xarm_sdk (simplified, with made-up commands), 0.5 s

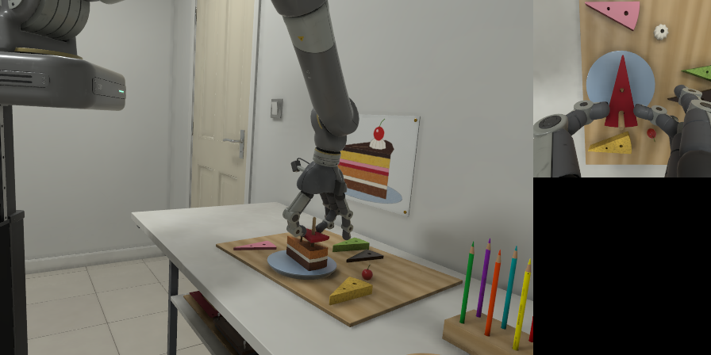R 593 146 104, -8 17 -98, 86 51 2, 36, tips 0 -31 158, 30 94 176, 0 28 160, -30 94 176. Base. Camera 403 -747 365, 8 99 -15, 100 -8 6
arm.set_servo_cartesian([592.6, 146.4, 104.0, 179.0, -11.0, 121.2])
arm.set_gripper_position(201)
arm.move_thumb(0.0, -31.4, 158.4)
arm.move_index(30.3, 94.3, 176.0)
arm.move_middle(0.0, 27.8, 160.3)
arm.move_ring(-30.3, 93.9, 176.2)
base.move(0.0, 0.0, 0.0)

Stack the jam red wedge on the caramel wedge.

arm.set_servo_cartesian([592.6, 146.4, 98.7, 179.0, -11.0, 121.2])
arm.set_gripper_position(117)
arm.move_thumb(0.0, -17.9, 151.7)
arm.move_index(30.3, 94.4, 175.9)
arm.move_middle(0.0, 8.4, 151.0)
arm.move_ring(-30.3, 94.0, 176.1)
base.move(-0.1, 0.0, 0.0)
